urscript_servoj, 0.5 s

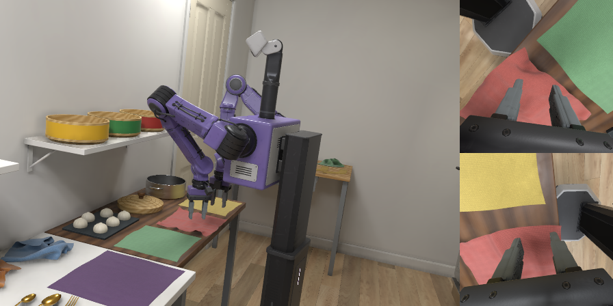R joints 134 -7 23 137 -97 -14 25, 284 -133 871, 0 0 -100, -99 -17 0, 44. L joints 116 12 40 135 -89 -48 82, 268 80 871, 0 0 -100, 73 69 0, 44. Torso joints 813. Base. Camera -567 1549 1457, 43 -88 -18, -88 -45 11
servoj([2.3420, -0.1164, 0.3949, 2.3979, -1.6926, -0.2402, 0.4366]) # right
rq_move(135) # right
servoj([2.0297, 0.2032, 0.6970, 2.3493, -1.5538, -0.8341, 1.4342]) # left
rq_move(136) # left
set_torso([0.813])
set_base([0.000, 0.000, 0.0000])

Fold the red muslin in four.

servoj([2.2797, 0.0159, 0.4266, 2.2411, -1.2141, -0.3972, -0.0643]) # right
servoj([2.0395, 0.2999, 0.6770, 2.2799, -1.4516, -0.8475, 0.8132]) # left
